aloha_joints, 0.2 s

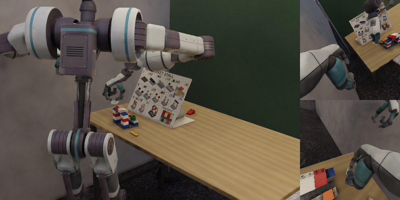R joints 90 42 -101 114 88 -43 -20, 493 6 114, -13 -2 -99, 5 100 -3, 8, tips 25 37 133, 27 76 136, 9 56 78. L joints 45 72 -34 117 88 -60 -12, 560 315 241, -11 -6 -99, -68 73 3, 23, tips 24 -28 133, 25 -88 135, 8 -55 93. Torso joints 524. Base. Camera -1552 -538 826, 94 15 -32, 16 -99 0
[0.792, 1.258, -0.595, 2.047, 1.536, -1.054, -0.205, 0.20, 0.024, -0.028, 0.133, 0.025, -0.088, 0.135, 0.008, -0.055, 0.093, 1.568, 0.737, -1.766, 1.984, 1.539, -0.744, -0.343, 0.07, 0.025, 0.037, 0.133, 0.027, 0.076, 0.136, 0.009, 0.056, 0.078, 0.524, 0.000, 0.000, 0.000]

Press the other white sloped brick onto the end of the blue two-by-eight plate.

[0.792, 1.257, -0.596, 2.048, 1.534, -1.055, -0.203, 0.20, 0.024, -0.028, 0.133, 0.025, -0.088, 0.135, 0.008, -0.055, 0.092, 1.564, 0.781, -1.777, 2.069, 1.338, -0.703, -0.042, 0.00, 0.025, 0.047, 0.129, 0.028, 0.067, 0.131, 0.009, 0.055, 0.079, 0.524, 0.000, 0.000, 0.000]
